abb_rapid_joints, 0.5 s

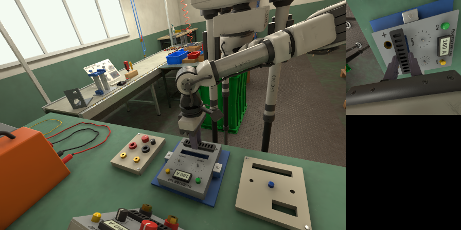R joints -56 110 93 122 74 78 -156, 644 -42 92, -1 0 -100, 100 3 -1, 25. Torso joints 635. Camera 1027 161 468, -70 -51 -50, -49 85 -17
MoveAbsJ [-55.8,109.7,92.9,122.2,74.3,77.6,-155.9], vmax, fine, tool0;
g_MoveTo 24.7;
Set_torso [635.2];

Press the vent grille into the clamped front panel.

MoveAbsJ [-52.0,107.6,95.3,120.4,76.6,76.8,-158.3], vmax, fine, tool0;
g_MoveTo 0.0;
